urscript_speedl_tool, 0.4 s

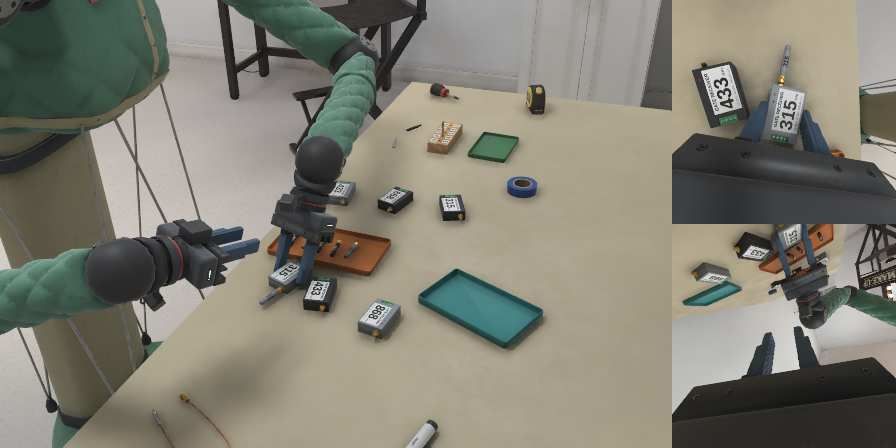R -168 580 899, 66 26 71, -70 -14 70, 28. L -118 748 1049, -30 88 -36, -77 0 64, 44. Camera 767, -3 53 85, 100 5 0

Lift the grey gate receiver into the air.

speedl(in_tool([0.000, 0.000, 0.000, 0.00, 0.00, 0.25]), a=5) # right
rq_move(190) # right
speedl(in_tool([0.051, -0.018, -0.107, 0.09, 0.10, 0.04]), a=5) # left
rq_move(176) # left
